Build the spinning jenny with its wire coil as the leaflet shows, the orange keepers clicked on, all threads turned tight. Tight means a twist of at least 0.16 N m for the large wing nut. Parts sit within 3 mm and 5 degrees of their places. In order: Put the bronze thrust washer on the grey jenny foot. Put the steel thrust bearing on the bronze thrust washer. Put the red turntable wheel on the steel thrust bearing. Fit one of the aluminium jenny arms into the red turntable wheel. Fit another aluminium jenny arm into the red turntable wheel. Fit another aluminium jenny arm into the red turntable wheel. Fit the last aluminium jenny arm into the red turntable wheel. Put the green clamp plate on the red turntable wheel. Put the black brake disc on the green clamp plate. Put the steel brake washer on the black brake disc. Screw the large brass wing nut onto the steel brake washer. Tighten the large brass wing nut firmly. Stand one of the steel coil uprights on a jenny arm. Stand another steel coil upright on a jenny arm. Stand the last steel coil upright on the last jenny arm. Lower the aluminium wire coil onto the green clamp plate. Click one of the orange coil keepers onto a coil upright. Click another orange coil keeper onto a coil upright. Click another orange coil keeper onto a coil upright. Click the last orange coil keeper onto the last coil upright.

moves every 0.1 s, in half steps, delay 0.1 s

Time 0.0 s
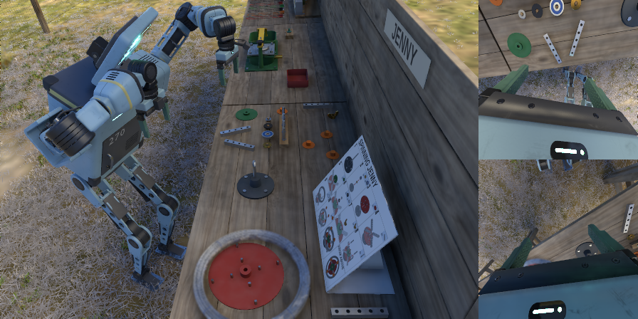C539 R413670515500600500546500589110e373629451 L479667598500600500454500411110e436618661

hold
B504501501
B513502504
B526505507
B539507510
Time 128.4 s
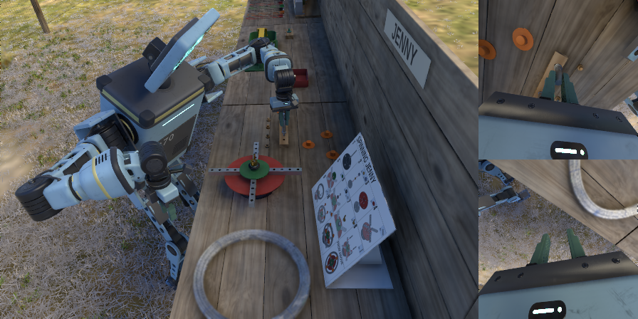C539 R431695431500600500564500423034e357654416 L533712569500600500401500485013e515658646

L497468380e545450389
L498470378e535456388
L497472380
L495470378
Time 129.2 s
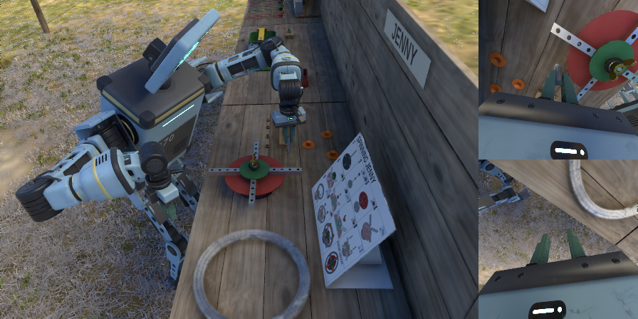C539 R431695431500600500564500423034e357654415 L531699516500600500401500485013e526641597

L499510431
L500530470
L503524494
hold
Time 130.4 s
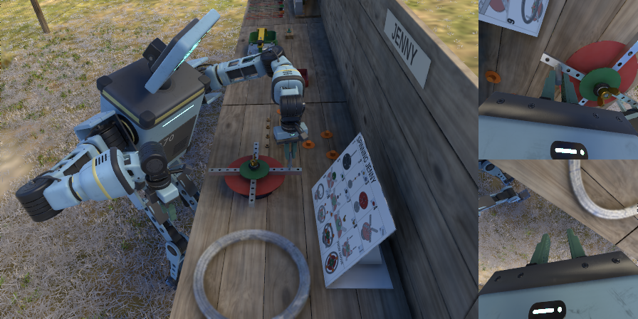C539 R431695431500600500564500423034e357655415 L531707503500600500401500485013e525645580

L500516500
L500514500
L500510500
hold
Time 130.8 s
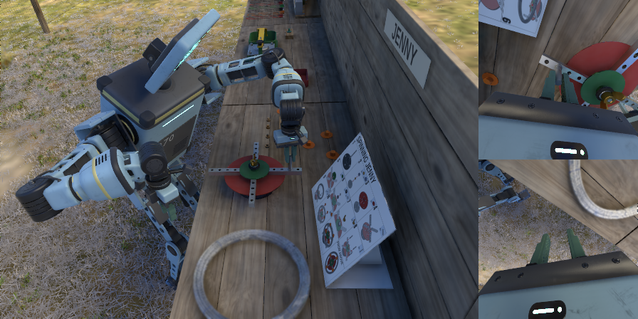C539 R431695431500600500564500423034e357655415 L531710503500600500401500485013e526647580

hold
L500502500500500500517
hold
hold
hold
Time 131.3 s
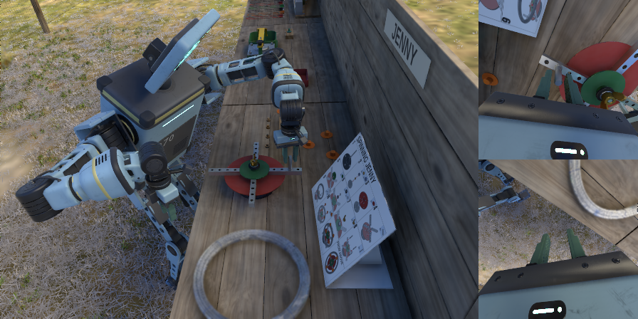C539 R431695431500600500564500423034e357655415 L531710503500600500401500485030e526647580

L500496500
L500480500e496484499
L500462503e495478506
L500448524e497472527
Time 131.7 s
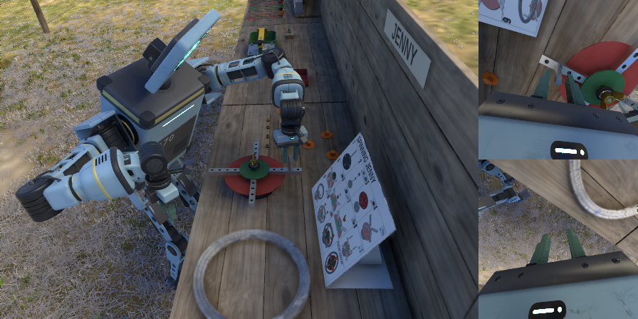C539 R431695431500600500564500423034e357654416 L531709503500600500401500485030e525646580

L501448552
L505468586
L506504612
L506518623e502512622
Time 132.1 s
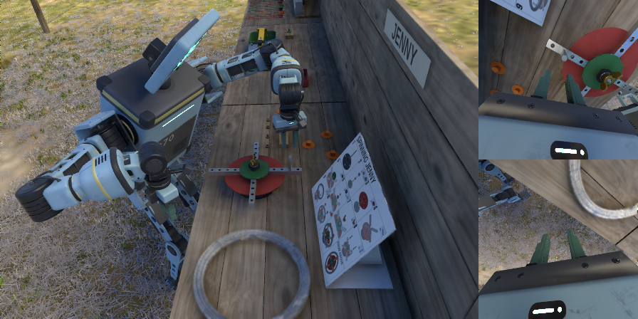C539 R431695431500600500564500423034e357654415 L531699514501600500401501485030e526641592

L505518624e492512621
L504518623
L504518623
L505520624
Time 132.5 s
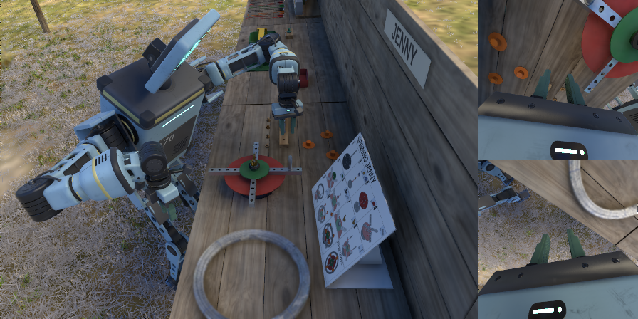C539 R431695431500600500564500423034e357654416 L533703541500600499401500485030e525645619

L504518623
L504518623
L505520622
L505526616
